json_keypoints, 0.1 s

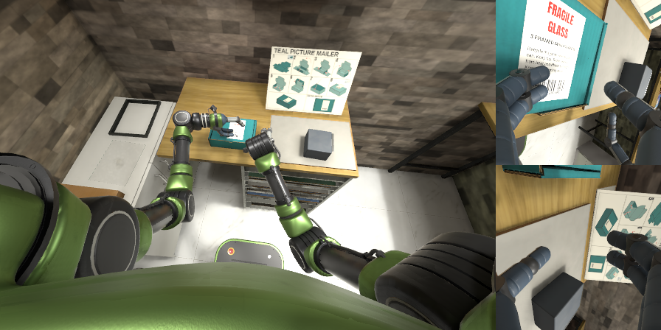R 580 -19 124, 84 -9 -53, 54 17 83, 60, tips 0 -39 145, 12 38 147, -12 38 146. L 638 131 109, 31 -65 -69, 12 -70 71, 59, tips 0 37 145, 12 -38 147, -12 -41 147. Base. Camera 97 8 814, 45 6 -89, 13 -99 0
{"right": {"points": [478.6, -8.5, 188.4, 558.1, -25.5, 91.6, 601.1, -12.0, 157.4], "thumb": [0.0, -38.9, 145.2], "index": [11.5, 38.0, 146.6], "middle": [-11.5, 38.0, 146.4]}, "left": {"points": [600.2, 209.1, 191.9, 642.5, 103.7, 136.8, 633.3, 158.4, 81.1], "thumb": [0.0, 36.6, 145.5], "index": [11.5, -37.8, 146.5], "middle": [-11.5, -40.6, 147.4]}, "base": [0.0, 0.0, 0.000]}

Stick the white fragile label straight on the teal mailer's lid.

{"right": {"points": [478.4, -8.0, 188.5, 558.0, -25.1, 91.7, 600.9, -11.6, 157.5], "thumb": [0.0, -38.9, 145.0], "index": [11.5, 38.3, 146.7], "middle": [-11.5, 37.6, 146.4]}, "left": {"points": [603.3, 249.7, 228.0, 646.7, 139.3, 178.7, 636.3, 202.5, 113.2], "thumb": [0.0, 38.8, 145.4], "index": [11.5, -39.8, 146.5], "middle": [-11.5, -57.5, 145.4]}}
